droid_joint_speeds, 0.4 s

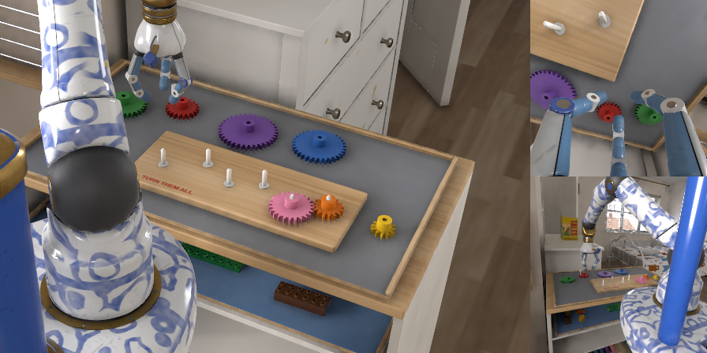R joints -44 44 -34 87 28 57 -78, 558 190 101, -1 0 -100, 17 99 -1, 40, tips 0 -28 146, 24 14 146, -25 14 146. Torso joints 507. Base. Camera -632 -518 963, 74 30 -61, 42 -91 5

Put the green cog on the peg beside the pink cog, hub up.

[-0.04, 0.52, 0.07, -0.94, 0.06, 0.38, 0.50, 0.72, 0.000, 0.000, 0.000, 0.000, 0.000, 0.000, 0.000, 0.000, 0.000, 0.000, 0.000, 0.000, 0.000]
